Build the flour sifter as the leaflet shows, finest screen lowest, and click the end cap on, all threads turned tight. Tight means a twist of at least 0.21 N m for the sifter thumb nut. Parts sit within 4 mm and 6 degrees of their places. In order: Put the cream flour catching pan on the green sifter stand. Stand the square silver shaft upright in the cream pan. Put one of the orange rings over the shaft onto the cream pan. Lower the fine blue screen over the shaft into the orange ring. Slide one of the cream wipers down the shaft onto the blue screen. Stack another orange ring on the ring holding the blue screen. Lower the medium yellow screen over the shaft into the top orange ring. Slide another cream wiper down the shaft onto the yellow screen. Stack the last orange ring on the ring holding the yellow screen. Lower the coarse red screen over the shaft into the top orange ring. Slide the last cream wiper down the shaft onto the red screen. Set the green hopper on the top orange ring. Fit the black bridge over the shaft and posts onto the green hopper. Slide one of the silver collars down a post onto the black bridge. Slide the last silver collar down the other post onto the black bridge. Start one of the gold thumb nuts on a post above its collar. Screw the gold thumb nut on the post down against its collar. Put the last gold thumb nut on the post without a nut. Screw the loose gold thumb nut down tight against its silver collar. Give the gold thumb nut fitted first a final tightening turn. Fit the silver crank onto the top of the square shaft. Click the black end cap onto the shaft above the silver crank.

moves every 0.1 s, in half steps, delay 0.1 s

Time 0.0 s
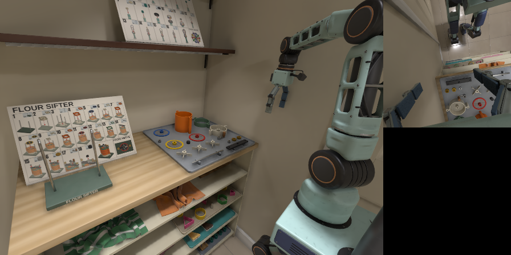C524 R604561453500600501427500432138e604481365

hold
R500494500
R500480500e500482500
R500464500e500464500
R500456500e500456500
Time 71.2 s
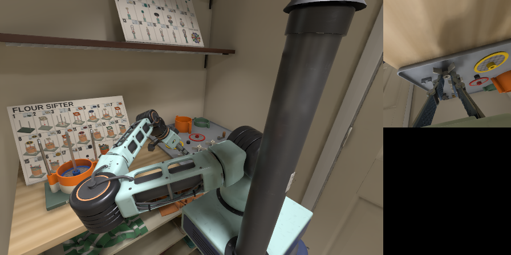C524 R497615436551574544436499576021e457576318

R480428488498496502500e496460490
R460422476498492500500e502460480
R444424468498488500500e508464466
R434430463498486500500
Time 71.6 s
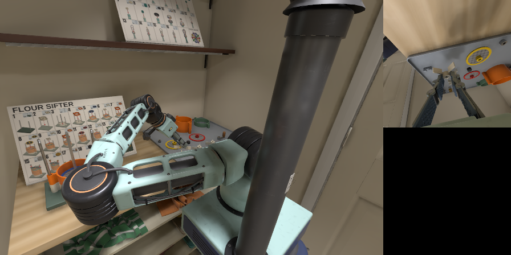C524 R490597431547575546431499572021e457565314

R428440459498484502500
R424446457498484502500e518468458
R424446455498484502500e516476462
R424448455498482502500
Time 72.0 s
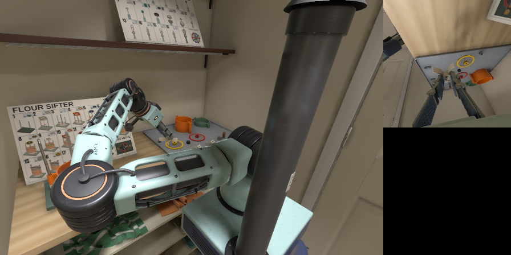C524 R476585423541576550424499564021e460560307

R422448455498482502500
R424448457498482500500e514472478
R424450457498482500500e512478482
R422450457500482502500e512474484
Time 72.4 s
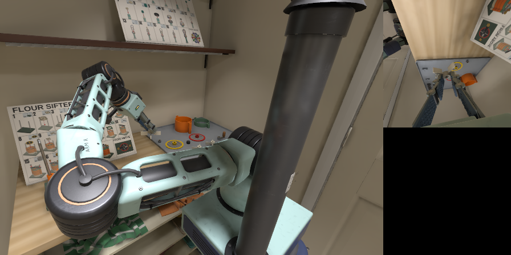C524 R459574413534577554415500553021e464554300

R422450455500482502500e512470486
R422450455500482500500e510470490
R422452455500482500500e506474496
R420456455500482502500
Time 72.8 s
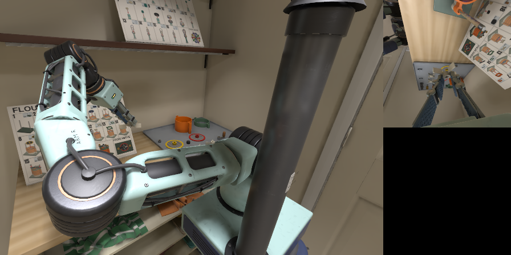C524 R440561402525577559408500540021e467547297

R416464453502482502500
R414472451502480500500
R410482449502480500500e500492502
R410490449502482500500e498494506
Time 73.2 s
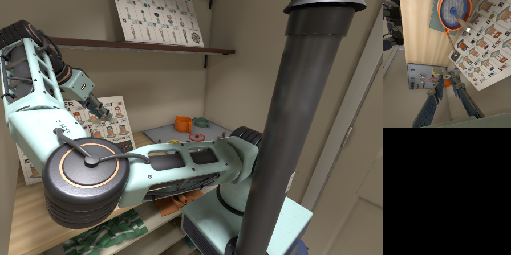C524 R421554391517576563404499527021e467543297

R414500451502482500500e498496506
R418506453502482500500e492500510
R434508463502486500500
R450508474502490500500
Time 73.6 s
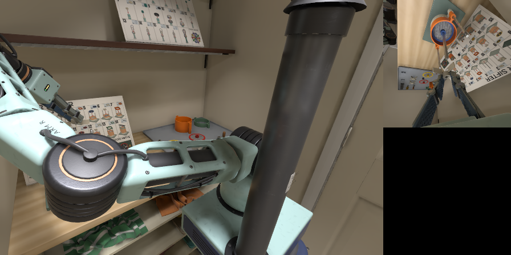C524 R404555381511574566401500516021e466543299

R476506488500494502500
R492502496
hold
hold
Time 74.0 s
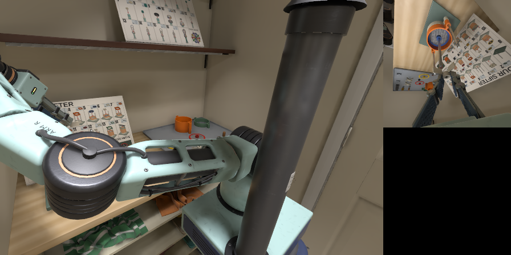C524 R400555379508574567401499513021e466542299

hold
R500504502
R500508502
R500512500
R500512500
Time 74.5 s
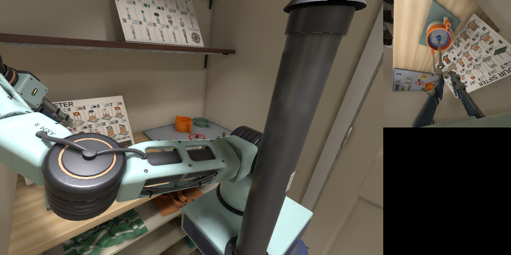C524 R400557380508574567401499513021e466543299

R500510500
R500510500
R502512500
R500500500
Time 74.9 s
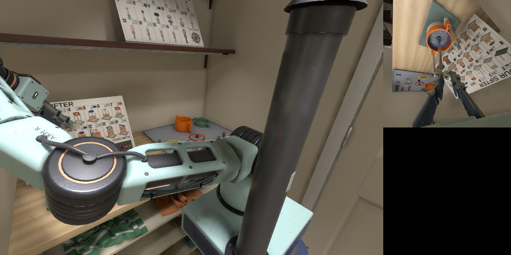C524 R400558379508574567401499513021e466544298

hold
hold
hold
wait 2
R502490498504498500500
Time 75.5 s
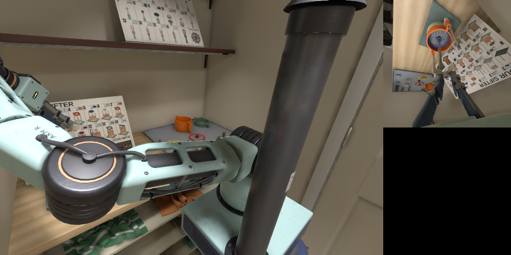C524 R400558380508574567401499513021e466544298

R504482494506498502500
R506488490510496502500
R506498490512496502500
R508502490512496504500
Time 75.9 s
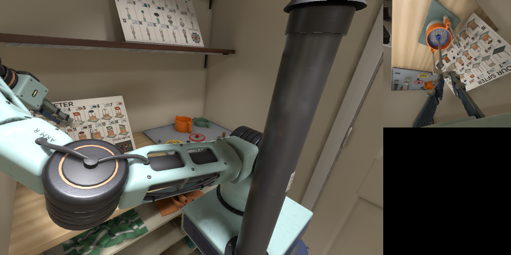C524 R401556378506570571401497510021e469546294

R508502490512496504500
R508502490512496502500
R506502492510498502500
R504502494
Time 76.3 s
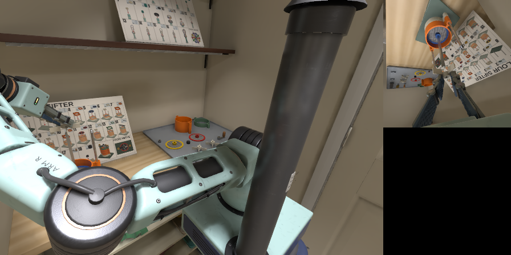C524 R403556376502565576400494507021e472550289

R502500498502500500500
hold
hold
R500504500
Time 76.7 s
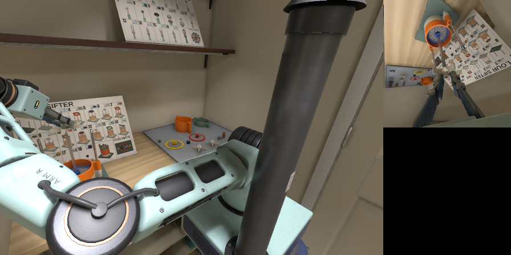C524 R403556375501563578400494507021e473552287

R500508500
R500510500500502500500
R500512500
R500512500
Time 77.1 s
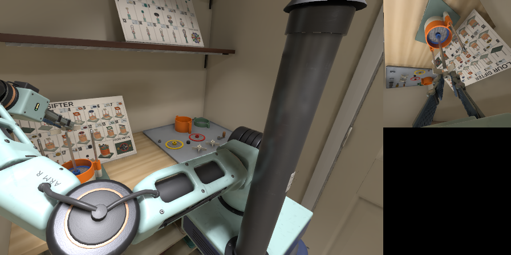C524 R403558375502563578400494508021e473553287

R498512500
R498510500
R500510502
R500510502e498516502
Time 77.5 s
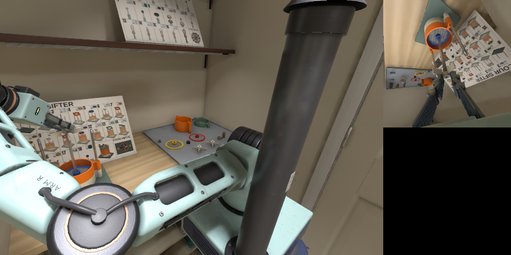C524 R403560376502563578400494508021e473554287

R500512500e500514500
R500500500
hold
hold
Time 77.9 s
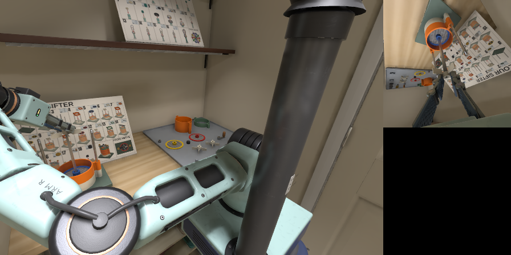C524 R403561375502563578400494507021e473556287

hold
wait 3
R500498498
R500496498
hold
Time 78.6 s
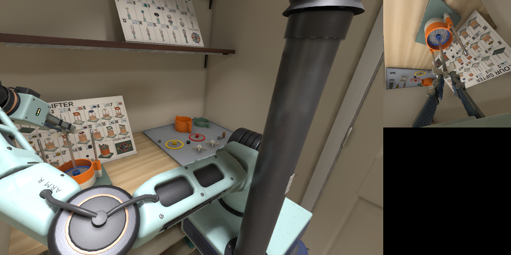C524 R403561375502563578400494508021e473555287

R500502498
R500506498
R500508500
R500510502
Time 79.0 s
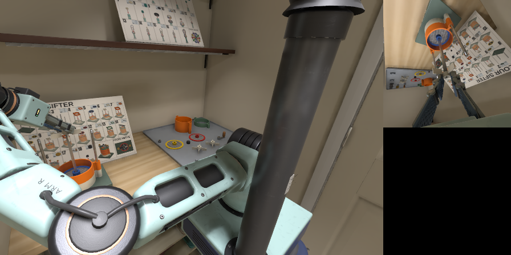C524 R403561375502563578400494508021e473556287

R500510500
R500510500
R500510500
hold
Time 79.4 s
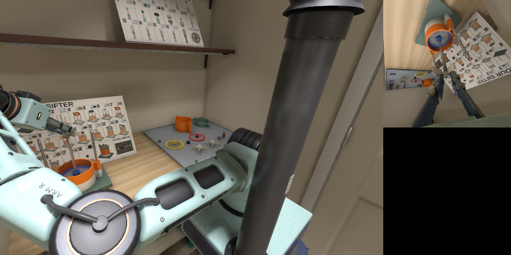C524 R403564375502563578400494508021e474557287

R498502500
hold
hold
R500502502500502500500
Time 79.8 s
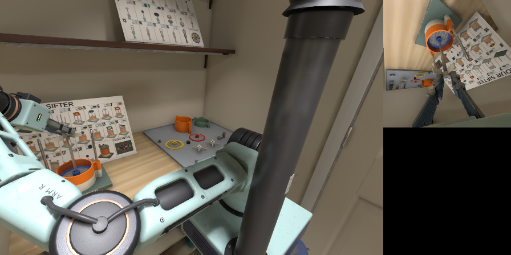C524 R403564375502563578400494508021e473557287

R498510506498502498500
R494518510496502496500
R492522510494502496500
R492524510494504498500
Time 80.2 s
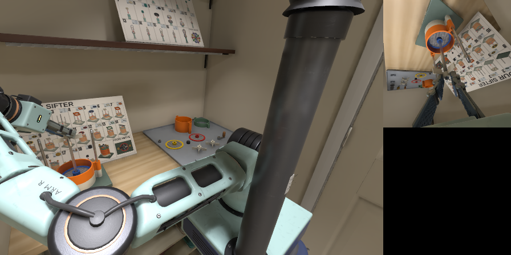C524 R402567377504564577401496509021e472557288

R492524510494504498500
R492524508494502496500
R496532508
R498544504
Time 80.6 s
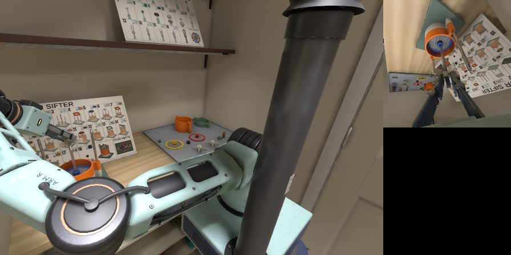C524 R400573379508567573401499512021e469557292

R498552500500500500500
R500556500e502536498
R500556500e504542498
R500556500
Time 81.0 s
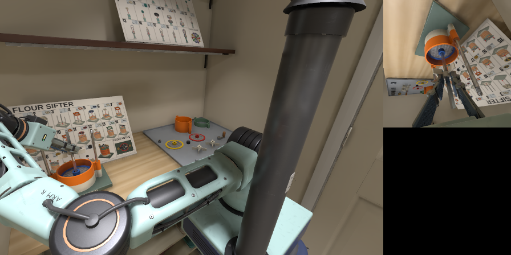C524 R400584379508567574401499512021e470562291

R500556500
R500556500
R500552500
R500546500e506528500
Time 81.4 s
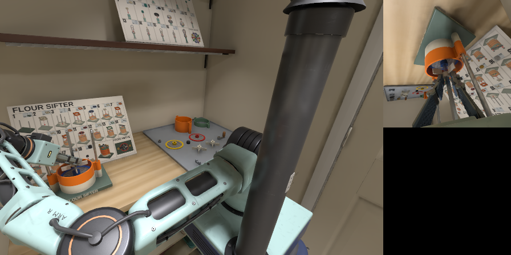C524 R400596379508567573401499512021e471569291

R500526500
R500508500
hold
R500500500
R500500500500500500513
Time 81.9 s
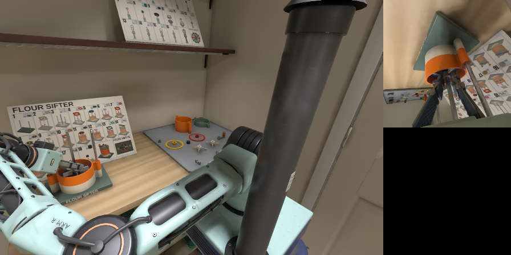C524 R400601379508568573401499512021e472573291

hold
hold
hold
hold
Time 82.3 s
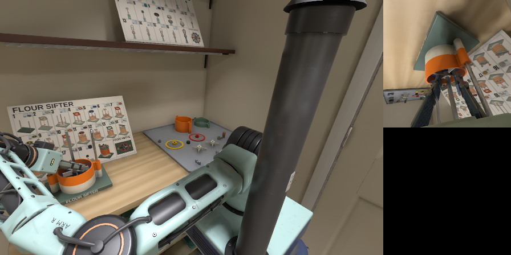C524 R400601379508568573401499512034e472573291

hold
R500472500
R500442500
R500416498e490456504
R500406500e488452508
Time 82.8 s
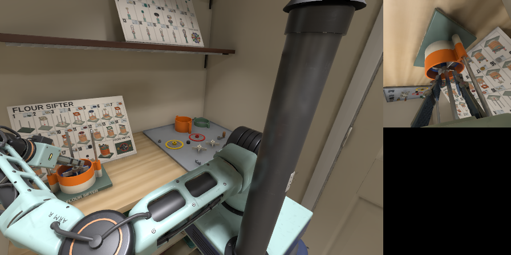C524 R400593379508568573401499512034e470567291

R500398500e488444510
R502396502
R504398504
R512404512498502500500e494444516
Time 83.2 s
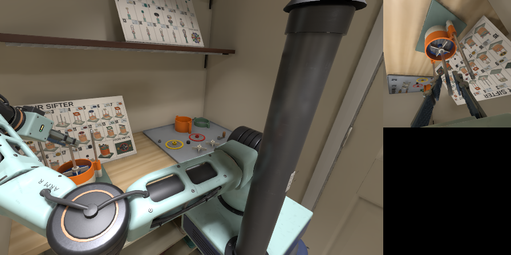C524 R400573379508568573401499512034e469557292

R528428528496504502500e494460514
R544454544494506506516e502472504
R560484556494508508500e502484498
R569506565492510506500e504496496
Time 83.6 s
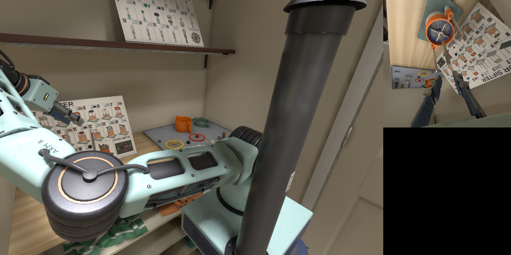C524 R408556387508571570401496515037e468546295

R573518569492510506500e500496500
R573524571492510506500e498490506
R573522571492512506500e494488512
R573522569490512506500e490488518
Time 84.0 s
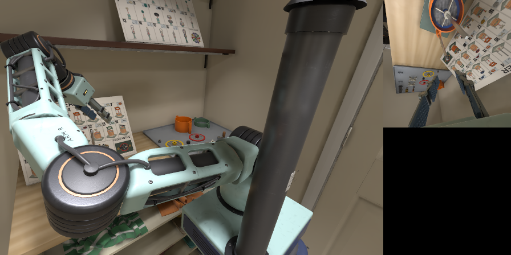C524 R424560402509576565403492523050e468544296

R573522569490510506500e486486526
R573522571492510506500
R571522571492512506500
R573522569492512506500e480476546
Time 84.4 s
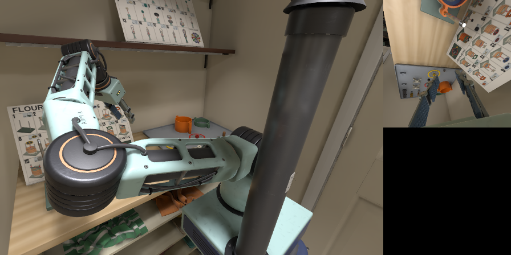C524 R438564415510580559405490530050e465541300

R575522569492512506500e478478554
R573522569492512506500e480474558
R573522569492512504500e481470564
R571522569492510504500e481472574
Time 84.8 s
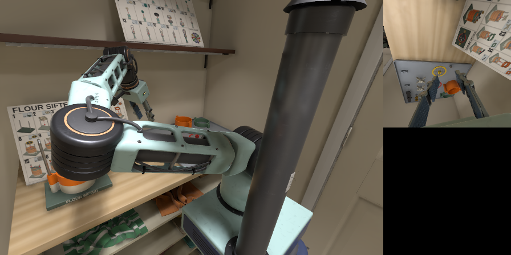C524 R455569431511585552409488539050e461535312

R573522571492512504500
R573522571492512504500
R573522571492512504500e491472590
R573520571492512504500e493480596
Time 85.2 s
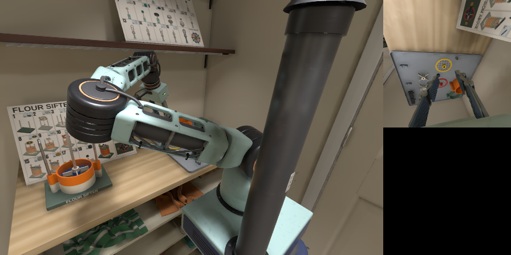C524 R473575448513589544414488549050e457526334

R573522569492512504500e499482598
R573522569492512504500e507482602
R575520571492512504500e511488604
R573520571492512504500e517492604
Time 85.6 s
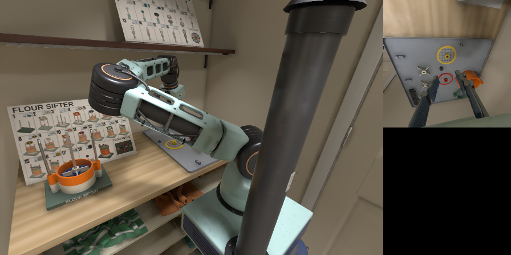C524 R488579462514592537418490557050e458523351

R571522571492512502500e523496604
R569522573492512502500e529502606
R563524577492514504500e537508608
R553526580492514502500e543518608
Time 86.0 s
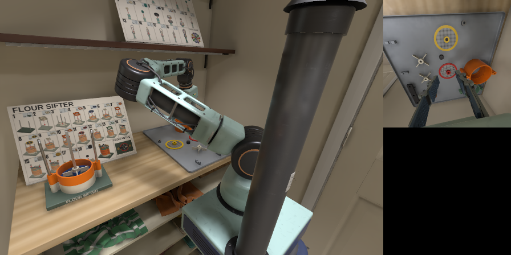C524 R504584478515595529424492565050e463523375

R531526586492514502500e547526604
R503524588492516502500e549536598
R473522584492514502500e549540586
R453522574494512502500e547538572
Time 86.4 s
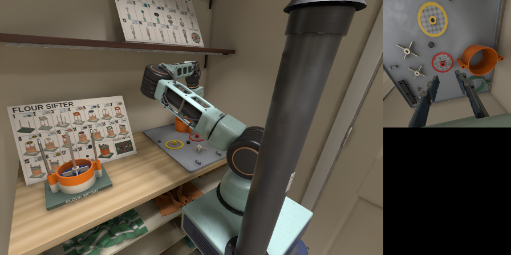C524 R511590498517597518434498575050e477531404

R456526554496508502500
R470526536498504502500
R482516518502502502500
hold
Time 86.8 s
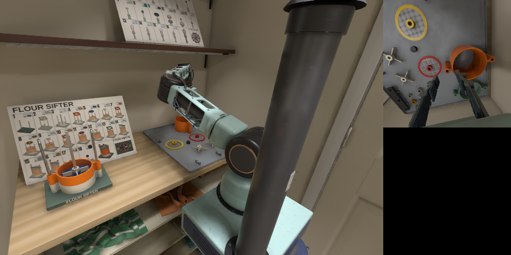C524 R503596509517598513438501578050e484536413

hold
hold
R498512500
R498526500
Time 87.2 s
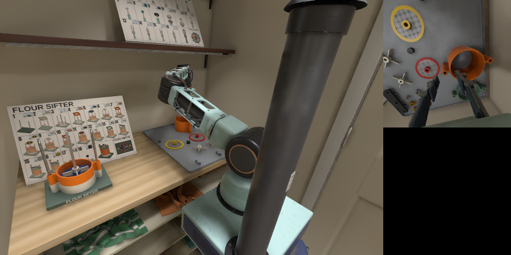C524 R503596509517598514438499579050e483536412

R500534500
R500532500
R500528500
R500524500
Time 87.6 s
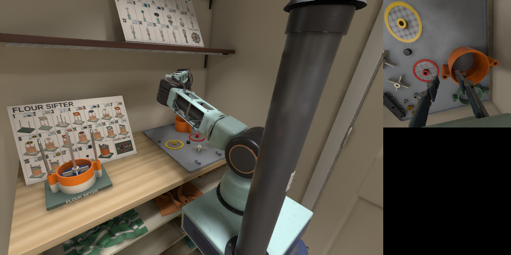C524 R502602509517598514438499579050e483538412

R500516500
hold
hold
R500500500500500500460
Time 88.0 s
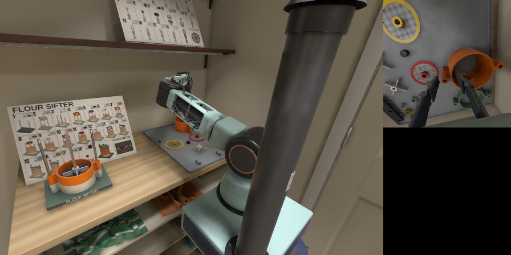C524 R502606509517598514438499578050e482540412

R500500500500500500460
R500500500500500500460
R500500500500500500464
hold
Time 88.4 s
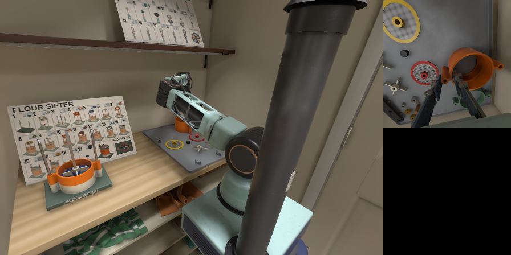C524 R502606509517598514438499578030e482540412

hold
hold
hold
R502474496e500494500
R508450490498496500500
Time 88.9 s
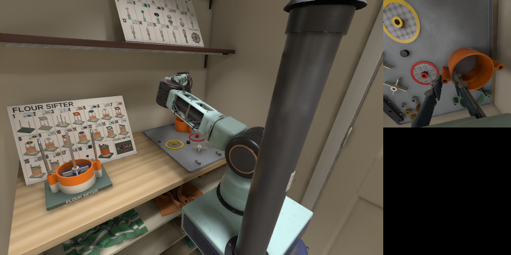C524 R503604509517598514438500578030e482539412

R524442470498490502500
R542450446498484502500
R545460426498478500500e466452444
R537468414496474500500e465456436
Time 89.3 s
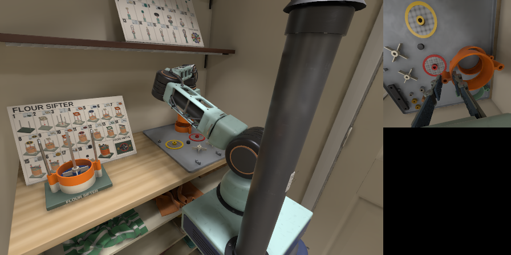C524 R510593498514598515429499570030e478529403

R513470408494472500500e467454428
R489466406494470500500e467454420
R467466406496470498500e469458412
R455466410496472498500e473462408
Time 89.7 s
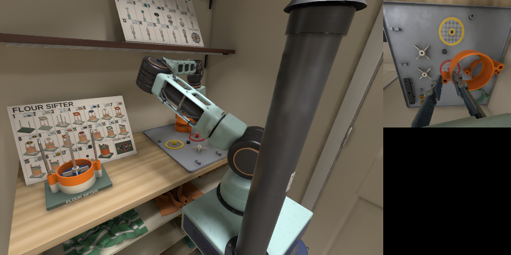C524 R509586478510598516415500553030e470519385

R447466414496474500500e479466412
R441466418496474502500e485468410
R439466418496474500500e489472408
R441466418496474500500e495476410
